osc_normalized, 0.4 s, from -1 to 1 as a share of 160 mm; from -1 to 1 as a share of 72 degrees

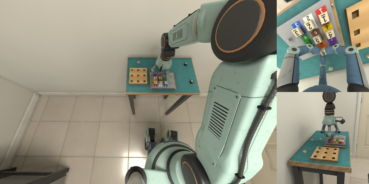R 455 114 842, -1 0 -100, 75 66 -1, 17, tips 0 -17 132, 14 8 132, -14 8 133. Base. Camera 36 217 1429, 41 5 -91, 11 -99 0

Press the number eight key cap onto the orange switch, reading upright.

[-0.004, 0.000, -0.061, 0.000, 0.000, 0.000, 0.97, 0.000, 0.000, 0.000, 0.000, 0.000, 0.000, 0.000, 0.000, 0.000, 0.000, 0.000, 0.000]
